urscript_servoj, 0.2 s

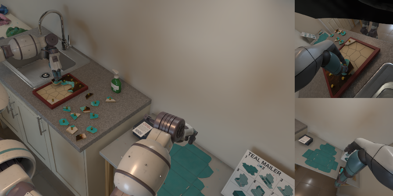R joints 28 106 18 100 101 -73 15, 606 -571 1355, 0 0 -100, 100 0 0, 119, tips 21 -14 152, 30 130 154, 6 130 155. L joints 96 64 -72 72 119 -95 -97, 686 507 989, 1 0 -100, 26 96 0, 0, tips 22 -43 153, 25 -71 155, 9 -54 86. Torso joints 477. Base. Camera -73 -968 2286, 57 49 -66, 71 -70 10
servoj([0.4972, 1.8415, 0.3064, 1.7508, 1.7582, -1.2773, 0.2655]) # right
rq_move(0) # right
set_thumb([0.021, -0.014, 0.152]) # right
set_index([0.030, 0.130, 0.154]) # right
set_middle([0.006, 0.130, 0.155]) # right
servoj([1.6699, 1.1190, -1.2582, 1.2534, 2.0709, -1.6503, -1.7014]) # left
rq_move(255) # left
set_thumb([0.022, -0.043, 0.153]) # left
set_index([0.025, -0.071, 0.155]) # left
set_middle([0.009, -0.054, 0.086]) # left
set_torso([0.477])
set_base([0.000, 0.000, 0.0000])

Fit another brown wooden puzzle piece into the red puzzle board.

servoj([1.6618, 1.1057, -1.2643, 1.2460, 2.0545, -1.7034, -1.7879]) # left
set_thumb([0.023, -0.048, 0.152]) # left
set_index([0.025, -0.065, 0.154]) # left
set_middle([0.009, -0.054, 0.087]) # left
set_base([0.000, 0.000, 0.0002])
